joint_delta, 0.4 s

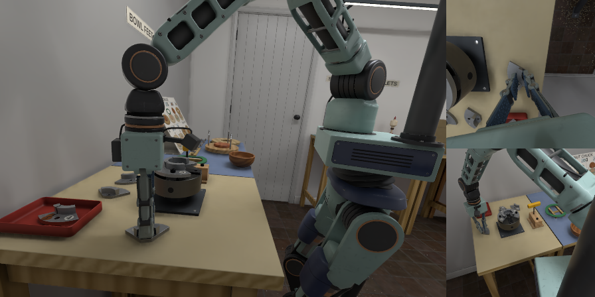R joints -47 54 -2 82 3 44 11, 432 416 30, -1 0 -100, -54 84 0, 15. Torso joints 432. Base. Camera 201 704 268, 29 -93 -22, -95 -31 8

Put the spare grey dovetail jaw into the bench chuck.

R500500500500500500500485
